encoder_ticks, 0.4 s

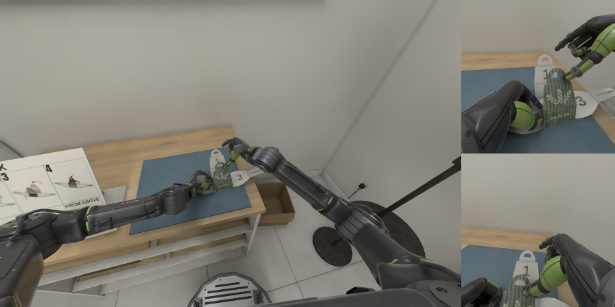R joints 35 29 -45 105 25 -47 65, 557 -31 113, 23 62 -75, 97 -5 25, 61, tips 15 -5 124, 15 98 125, 6 44 74, -10 40 66, -21 39 60. L joints 54 39 -89 110 3 -49 125, 485 26 19, 18 -62 -76, -97 -22 -5, 0, tips 18 -38 123, 16 -56 124, 7 -44 72, -10 -41 64, -21 -40 58. Torso joints 456. Base. Camera 103 -8 586, 69 -7 -72, -10 -99 0
2446,2381,1540,3238,2331,1510,2793,61,15,-5,124,15,98,125,6,44,74,-10,40,66,-21,39,60,2658,2494,1031,3294,2082,1490,3465,0,18,-38,123,16,-56,124,7,-44,72,-10,-41,64,-21,-40,58,456,0,0,2048

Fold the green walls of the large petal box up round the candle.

2529,2384,1491,3137,2529,1523,2688,60,15,-5,124,15,98,125,6,44,75,-10,40,66,-21,40,60,2656,2493,1029,3291,2081,1490,3464,2,15,-34,124,15,-59,125,6,-44,72,-10,-41,64,-21,-40,58,456,0,0,2048
